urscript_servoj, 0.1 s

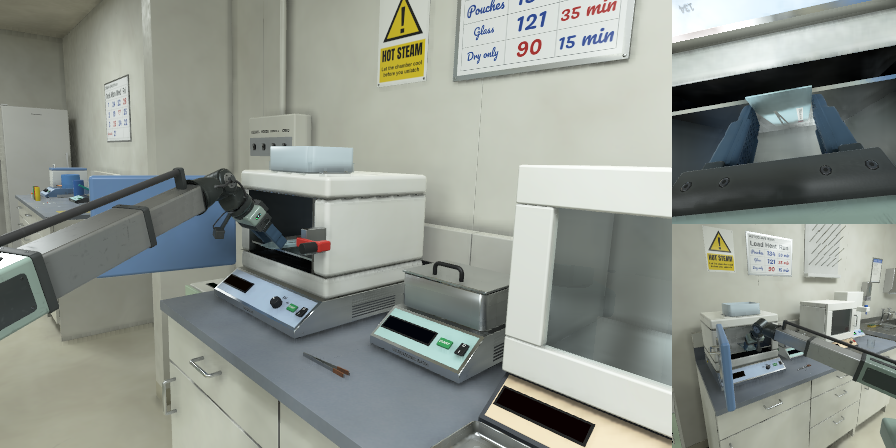R joints -73 104 199 147 -22 -63 30, 402 896 1049, 50 51 -70, -71 70 0, 59. Camera 664 -285 1276, -8 99 -15, 100 8 2
servoj([-1.2717, 1.8111, 0.199, 0.147, -0.3787, -1.1032, 0.5249])
rq_move(96)

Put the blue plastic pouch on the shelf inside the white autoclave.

servoj([-1.2546, 1.8005, 0.213, 0.161, -0.3695, -1.0843, 0.5129])
rq_move(100)
